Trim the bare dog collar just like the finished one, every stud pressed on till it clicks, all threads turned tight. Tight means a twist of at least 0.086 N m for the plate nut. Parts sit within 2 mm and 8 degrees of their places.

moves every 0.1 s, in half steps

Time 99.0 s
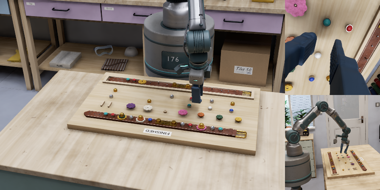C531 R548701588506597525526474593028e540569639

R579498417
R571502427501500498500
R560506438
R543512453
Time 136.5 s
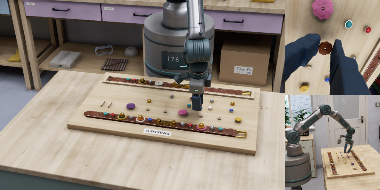C531 R545702580507596527526472592022e540577633

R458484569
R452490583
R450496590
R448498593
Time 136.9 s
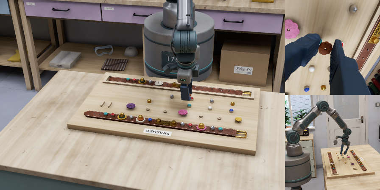C531 R535701597508596527526472592022e535568640

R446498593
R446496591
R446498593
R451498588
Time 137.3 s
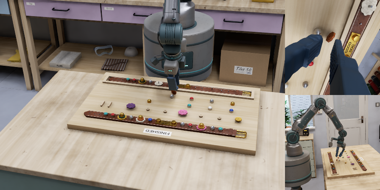C531 R525701615508596527526472592019e528560648

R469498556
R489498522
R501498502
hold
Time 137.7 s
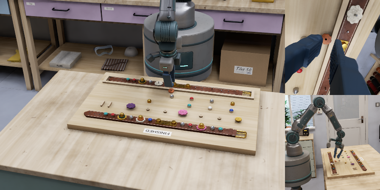C531 R522701620508596527526472592019e526558651

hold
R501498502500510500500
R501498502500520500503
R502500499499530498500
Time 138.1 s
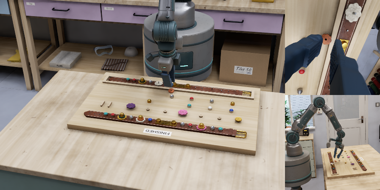C531 R522701620510596527534471590021e525558651

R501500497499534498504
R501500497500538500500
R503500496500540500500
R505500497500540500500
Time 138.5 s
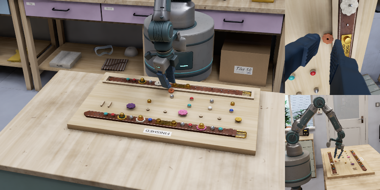C531 R523702619517596523556471578023e523558651

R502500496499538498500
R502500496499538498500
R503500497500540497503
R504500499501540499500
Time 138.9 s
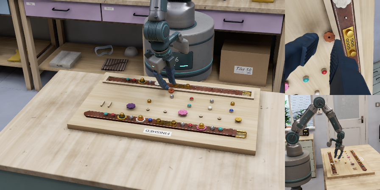C531 R523702618524596518575470559026e521558652

R501500498500538500500
R501500498500538500500
R502500497498538499503
R504502497498540499500
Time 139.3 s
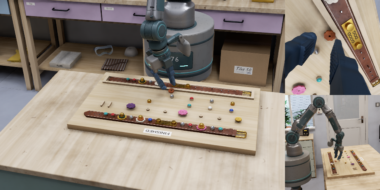C531 R523703617528596511588470537029e519557653

R503502499501540498500
R503502499501538498500
R501500496500538500500
R502500499500538500500
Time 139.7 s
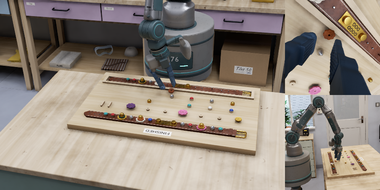C531 R524704616530595504595470512029e517557654

R502500498500540500500
R502502500500540498500
R502502500500538498500
R502500500500534500500
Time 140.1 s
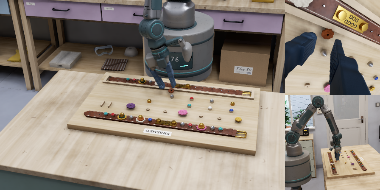C531 R524704616531595496594469486029e517556655

R502500500500528500500
R502498500498520500500
R500498502498512500500
hold
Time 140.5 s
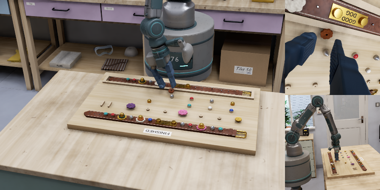C531 R524704615530595492592469474029e517555656

hold
R500498500500500500500
hold
hold
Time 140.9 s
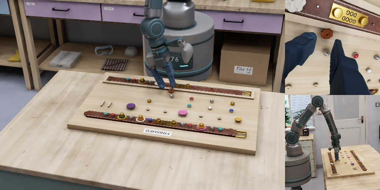C531 R524704615530595492592469474029e517555656

R510510506
R515524508
R514530506
R507526504
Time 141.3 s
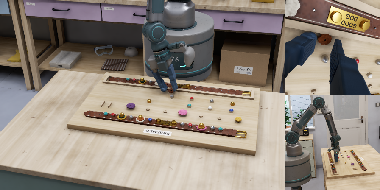C531 R526709616530595492592469474029e517558653

R502518501
R501516504
R503514503
R503510505499500498491
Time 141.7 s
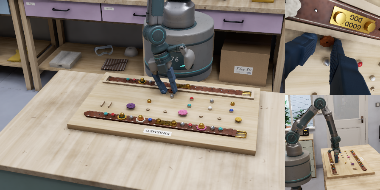C531 R525711616529595492592470474027e517560651

hold
hold
hold
hold
hold
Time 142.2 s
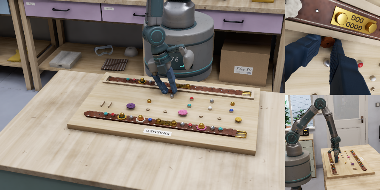C531 R525712616530595491592469475021e516560651

R505502503
R502498501
R502494501
R501490502
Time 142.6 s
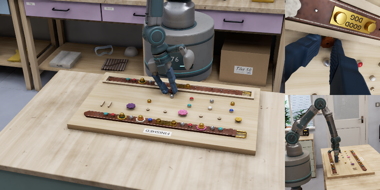C531 R526711616530595492592469474021e516560651

R501484502
R501482502
R502478501
R501476502
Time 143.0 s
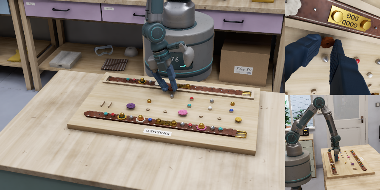C531 R526708616530595491591469474021e517558653

R501482502
hold
hold
hold
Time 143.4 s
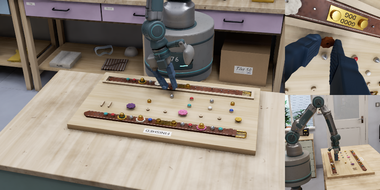C531 R525707616530595491591469474021e517557655

hold
hold
R504498501
hold
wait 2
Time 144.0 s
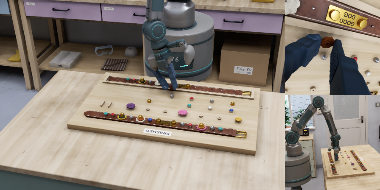C531 R526707616530595491591469474021e517557654

R501488504
R501480504
R500478506498494501500
R498482507496484499500
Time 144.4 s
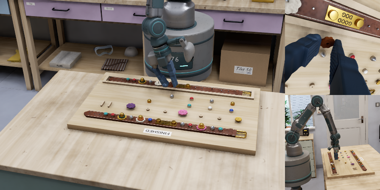C531 R526704616530595491592469477021e518555657

R496486509491476498500
R493492514489470498500
R491496520487466498500
R489498523488466497500
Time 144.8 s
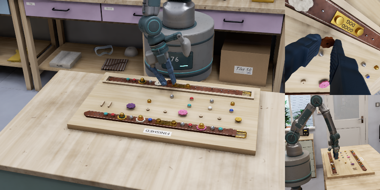C531 R524702619534594491594466500021e516554659

R487498527488466497500
R488498528488466498500
R486498527486466499500
R489498527486466498500
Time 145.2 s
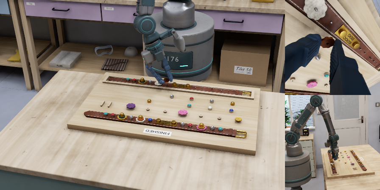C531 R521702624537592491591466525021e512554660

R487498526488466498500
R487500526488466497500
R488500526488466498500
R487500527488466498500
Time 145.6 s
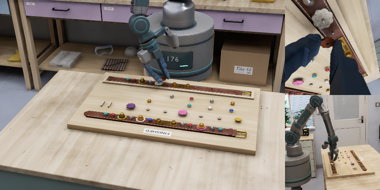C531 R519702629541591492581467548021e508554662

R489500524487466499500
R491502520489466499500
R495502516488466500500
R496504512488466499500
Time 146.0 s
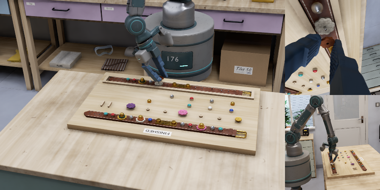C531 R517703632544590494567472569021e504555662

R498502509488472498500
R499502504493478499500
R500500503496488499500
hold
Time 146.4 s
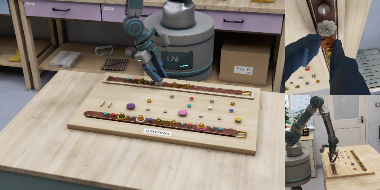C531 R516704633546589496556474579021e503556662

R503498503
hold
hold
hold
R497504505
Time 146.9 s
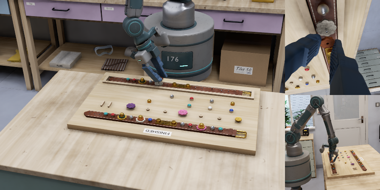C531 R516704633546589496557474578021e503556662

R493510507
R493512507
R496510504
R498508504
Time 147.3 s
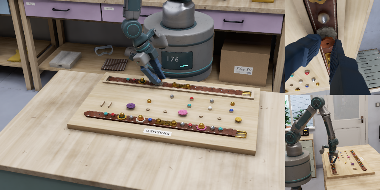C531 R514706634546589496556474578021e501558661

R501506504
R503506503
R503506503
R501504501
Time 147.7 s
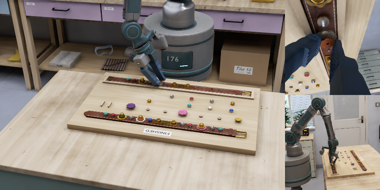C531 R514708634546589496557474578021e500559660

hold
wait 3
R503500503500500500506
hold
hold
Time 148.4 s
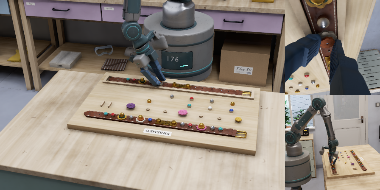C531 R515708634546589496556474578022e499559659

hold
R503498500
R504490502
R505480503
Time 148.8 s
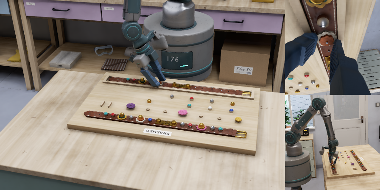C531 R515708634546589496557474578027e500559659

R503476503
R503474500499498501494
R499478493500494503500
R495482483502486506500
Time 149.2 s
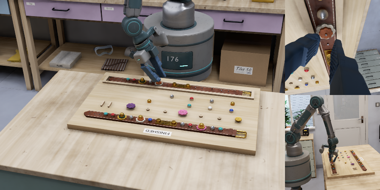C531 R515703634545589496555475579021e502556662

R491488471505480509500
R488492463507474512500
R486496458507470512500
R483498453506470513500
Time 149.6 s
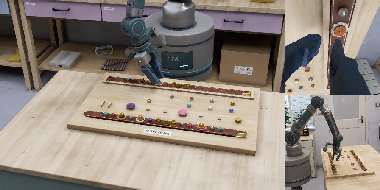C531 R512702627539592508543475587021e506557659

R483498452505470513500
R482496453506470515500
R483498453505470515500
R484498453506470515500
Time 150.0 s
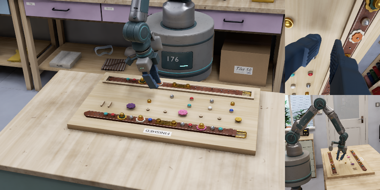C531 R508702617527595519527474593021e510560652

R484498453506470513500
R483498453506470513500
R485502458505470513500
R488506464504470513500
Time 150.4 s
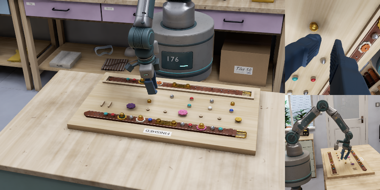C531 R504702607514595527509471595021e514566646

R491510473506470513500
R493510482505472514500
R496510490504476512500
R500506496504482508500
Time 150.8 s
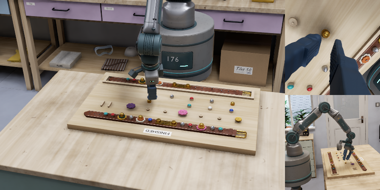C531 R502705603500595532493468594021e518570641

R500502498502490504500
R500498500500496502500
R500498502
hold
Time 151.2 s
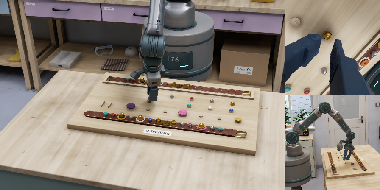C531 R502705602496594533489467594021e519571640

hold
hold
R489508507
R481520510
R481530510
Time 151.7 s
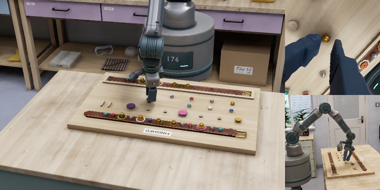C531 R500707603496594533489467594021e518572639

R489532505
R498530504
R501526504
R501518506500500502493
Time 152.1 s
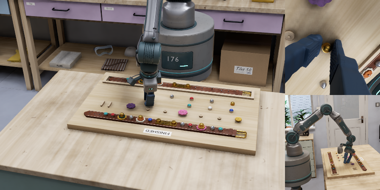C531 R499712603496595532489468594019e516575638

hold
hold
hold
hold
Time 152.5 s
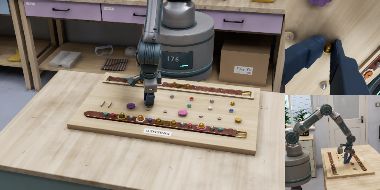C531 R499713603496594533489467594014e516575637

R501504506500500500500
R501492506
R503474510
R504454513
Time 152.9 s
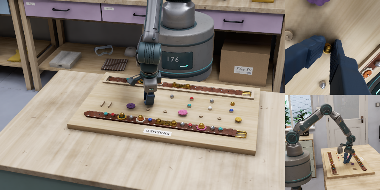C531 R499711604496594533489467594014e517574638

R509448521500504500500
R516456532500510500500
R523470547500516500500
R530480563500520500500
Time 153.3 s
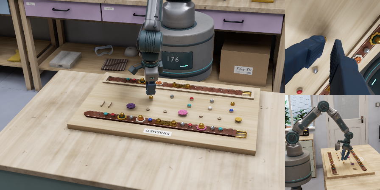C531 R502703610498594533495467594013e518566644

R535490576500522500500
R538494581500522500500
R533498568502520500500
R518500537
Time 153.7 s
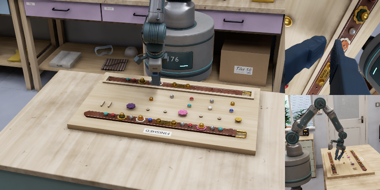C531 R509702624502595533509467594013e520559651

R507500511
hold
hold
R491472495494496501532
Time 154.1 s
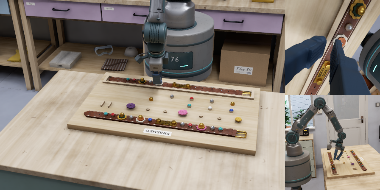C531 R509702626503594533510467594013e520559651

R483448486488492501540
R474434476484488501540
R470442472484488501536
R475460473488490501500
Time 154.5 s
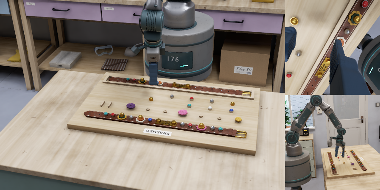C531 R505692621501597524504476597068e520552659

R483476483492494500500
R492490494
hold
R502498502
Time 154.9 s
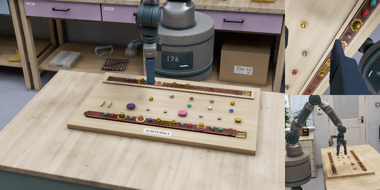C531 R502689619500598521501479598070e520551662

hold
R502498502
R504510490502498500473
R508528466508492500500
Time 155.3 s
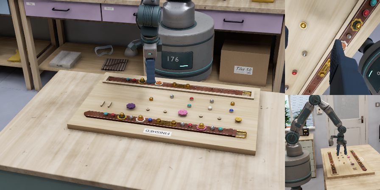C531 R502689618500598521501479598069e520551661

R510552448514486500460
R511568442516482500469
R510566456514484501500
R506548474508490501500
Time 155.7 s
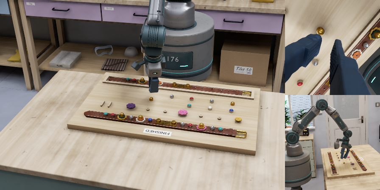C531 R504702608497595532491468594020e520565645

R503526490504496502500
R500508500500498502500
hold
hold
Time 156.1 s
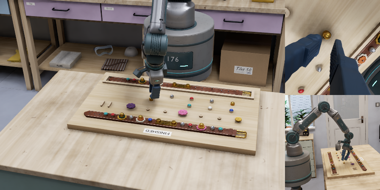C531 R504705606496594533489467594020e520568642

hold
R489510505
R481522508
R481530508
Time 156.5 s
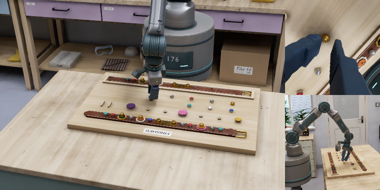C531 R502707607496594533489467594020e519570641

R489530505
R498530504
R501526504
R501518506
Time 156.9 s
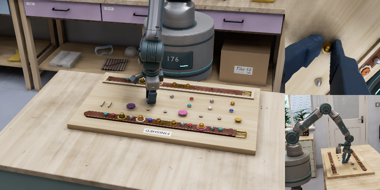C531 R501712607496595532489468594018e517573639

R501516508502500500495
hold
hold
R501514508502500500500
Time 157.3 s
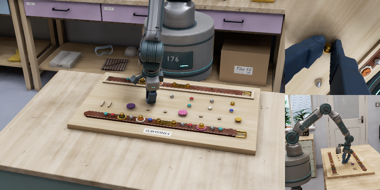C531 R501713607496594532489467594014e517573638

hold
hold
R501504508
R501492508
R503474510
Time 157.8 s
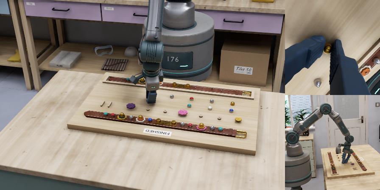C531 R501712607496594533489467594014e517573639

R504456513
R511450526500506500500
R519456539500512500500
R527468560500520500500
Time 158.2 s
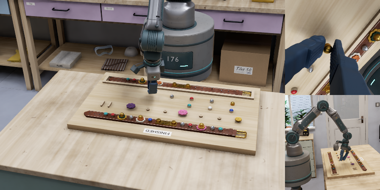C531 R503704613498594533494467594014e519566644

R535480575500524500500
R538492580500528500500
R535500574500528498500
R526504559502528498500
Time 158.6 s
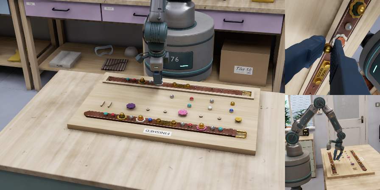C531 R510702628504595532512468594014e520559651

R518504543502526500500
R512504527502522500500
R507502517500518500500
hold
